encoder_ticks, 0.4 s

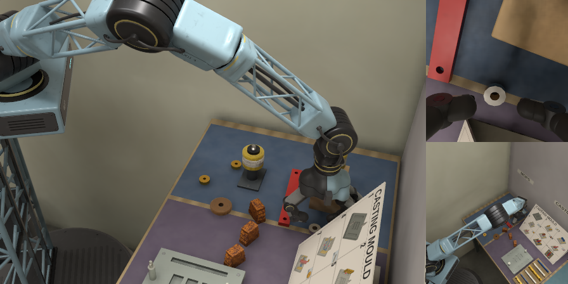R joints 44 61 30 81 -36 48 8, 763 -336 890, -1 1 -100, 98 -17 -1, 43, tips 0 -34 158, 30 125 157, 0 32 161, -30 124 157. Torso joints 608. Camera 404 -1133 1842, 10 76 -64, 99 -14 -1
2548,2747,2389,2970,1639,2592,2135,43,0,-34,158,30,125,157,0,32,161,-30,124,157,608

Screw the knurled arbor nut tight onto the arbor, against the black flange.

2547,2748,2387,2973,1638,2586,2138,43,0,-34,158,30,124,158,0,31,160,-30,124,158,608
